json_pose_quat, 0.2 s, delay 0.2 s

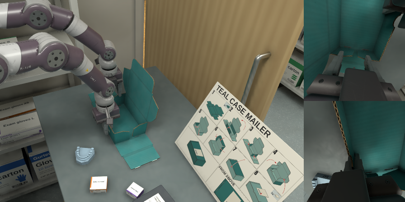R 500 -39 18, 1 0 -100, 100 0 1, 7. L 571 98 78, 2 1 -100, -100 2 -2, 62. Base. Camera 266 -808 846, 38 67 -64, 89 -46 4
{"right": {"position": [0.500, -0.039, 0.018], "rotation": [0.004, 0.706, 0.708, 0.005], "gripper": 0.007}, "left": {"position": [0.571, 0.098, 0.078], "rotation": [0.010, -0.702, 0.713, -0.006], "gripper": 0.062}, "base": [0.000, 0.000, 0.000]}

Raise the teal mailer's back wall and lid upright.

{"right": {"position": [0.499, -0.039, 0.011], "rotation": [0.001, 0.710, 0.705, 0.001], "gripper": 0.005}, "left": {"position": [0.573, 0.099, 0.067], "rotation": [0.002, -0.702, 0.712, 0.004], "gripper": 0.063}}
